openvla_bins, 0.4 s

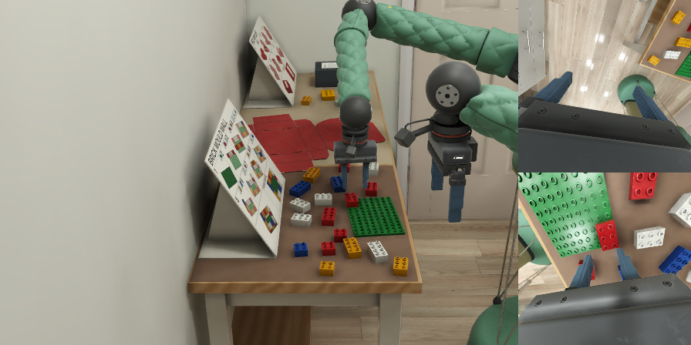R 263 31 1844, 6 90 43, -100 4 4, 43. L 333 47 1203, 6 90 43, -1 -43 90, 110. Camera 894, -6 -90 -43

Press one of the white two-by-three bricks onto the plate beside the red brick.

158 97 190 129 144 136 101 128 127 128 128 128 128 255
